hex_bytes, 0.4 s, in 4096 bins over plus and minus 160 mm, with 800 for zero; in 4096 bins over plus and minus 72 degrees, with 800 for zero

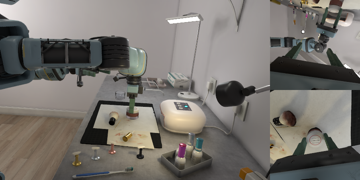R 14 382 953, 1 100 1, 7 -1 100, 58. L -145 237 1005, 78 -1 -62, 62 0 78, 85. Camera 433, 2 29 96, 100 -7 0

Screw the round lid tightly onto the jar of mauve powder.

8048038067FA7FDD408EE8007FF8018008008003A0
